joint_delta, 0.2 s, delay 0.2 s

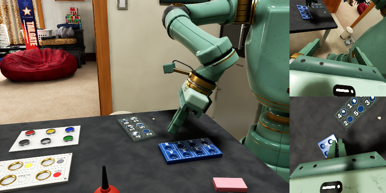R joints 93 39 -102 83 -148 103 86, 587 -326 54, 15 -40 -90, -93 -36 1, 7. L joints 54 53 -42 126 -87 76 -46, 368 82 231, -16 -86 -48, -96 3 28, 110. Torso joints 282. Camera 1065 -176 319, -85 -41 -34, -44 90 0

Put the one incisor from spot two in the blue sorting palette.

R496486499539493432423501
